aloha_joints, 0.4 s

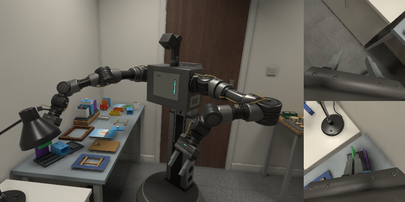R joints 96 -8 127 48 48 -2 29, 809 -285 904, 55 13 -82, 23 -97 0, 3. L joints 70 74 -80 128 -54 -29 -64, 490 376 885, 55 -15 -82, -27 -96 0, 67. Torso joints 700. Base. Camera 1102 795 1397, -70 -66 -28, -69 72 3
[1.222, 1.290, -1.404, 2.227, -0.945, -0.510, -1.109, 0.61, 1.682, -0.147, 2.218, 0.832, 0.833, -0.028, 0.502, 0.03, 0.700, 0.000, 0.000, 0.000]

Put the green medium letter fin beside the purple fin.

[1.221, 1.292, -1.404, 2.229, -0.943, -0.510, -1.109, 0.61, 1.554, -0.142, 2.131, 0.735, 0.800, -0.103, 0.600, 0.00, 0.700, 0.000, 0.000, 0.000]
